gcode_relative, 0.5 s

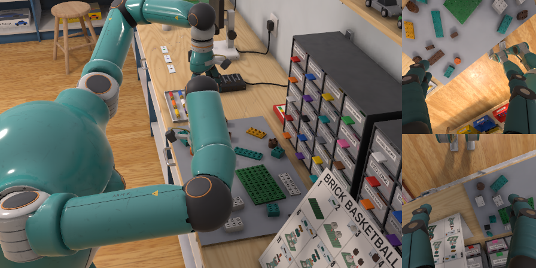R 366 64 213, 0 0 -100, 0 100 0, 126, tips 0 -75 146, 12 74 147, -12 74 147. L 342 366 258, 1 -4 -100, -44 -90 3, 126, tips 0 75 145, 12 -74 147, -12 -74 147. Base. Camera 446 -827 955, -8 82 -57, 100 9 -1

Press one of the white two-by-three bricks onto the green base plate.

T2 G91 G1 X5.7 Y-5.8 Z3.4 A2.0 B0.0 C-7.2 S126.1
